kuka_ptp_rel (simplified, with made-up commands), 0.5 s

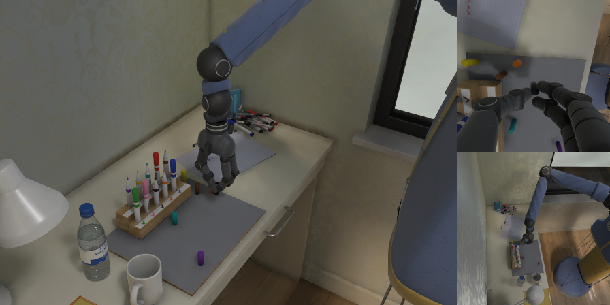R joints 89 41 -123 104 -57 -8 -26, 685 -269 94, -1 0 -100, -100 6 1, 3, tips 0 -14 177, 15 15 179, -15 8 176. Torso joints 864. Base. Camera 151 670 922, 39 -74 -56, -88 -48 3

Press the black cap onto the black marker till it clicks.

PTP_REL {A1 4.61, A2 -8.46, A3 2.97, A4 -6.44, A5 -6.70, A6 9.63, A7 3.26}
GRIP(0.0)
SET_thumb({thumb_x 0.0, thumb_y 6.6, thumb_z -2.6})
SET_index({index_x 0.0, index_y -6.5, index_z -2.6})
SET_middle({middle_x 0.0, middle_y -5.2, middle_z -1.5})
